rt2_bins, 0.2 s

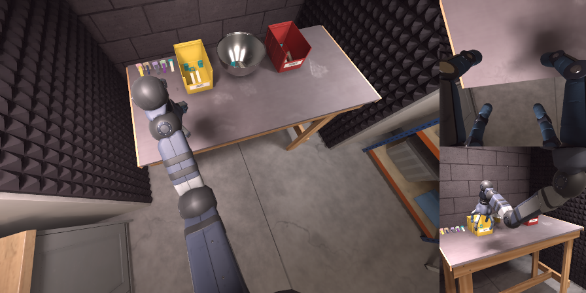R 578 63 198, 28 2 -96, -77 -58 -24, 114, tips 0 -67 147, 63 0 147, 0 63 147, -63 0 147. Base. Camera 253 -16 708, 35 -11 -93, -29 -96 0

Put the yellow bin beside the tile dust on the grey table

0 150 117 156 125 119 134 88 128 132 128 123 128 128 128 123 128 133 128 128 128 128 128
